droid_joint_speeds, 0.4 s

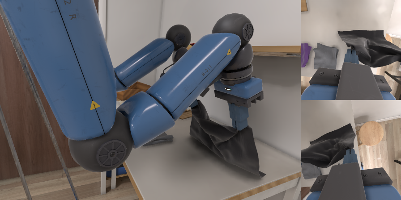R joints -5 10 122 -2 -109 4, 528 -185 186, 40 0 -92, -1 -100 0, 2. L joints -30 18 112 -12 -108 24, 528 7 186, 40 0 -92, 0 -100 0, 3. Torso joints 639. Base. Camera 134 -460 336, 43 87 -25, 90 -42 8

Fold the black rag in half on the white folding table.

[0.00, -0.01, 0.00, 0.00, 0.01, 0.00, 1.00, 0.00, 0.00, 0.00, 0.00, 0.00, 0.00, 1.00, 0.089, 0.000, 0.000, 0.000]
